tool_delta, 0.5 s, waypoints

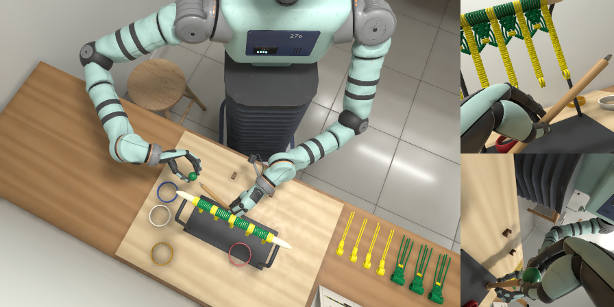R -114 941 231, 56 48 -68, 74 8 67, 20, tips 13 22 105, 17 55 105, 3 54 104. L 0 1011 142, -68 70 -24, 25 52 81, 7, tips 13 -31 104, 18 -50 106, 4 -51 105. Base. Camera 1895, 0 95 30, 100 0 0

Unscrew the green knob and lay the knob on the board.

R516509509520513556485t500507499i500495499m500499500 L496497487500497500493t501485494i498509497m500505498 B500500500
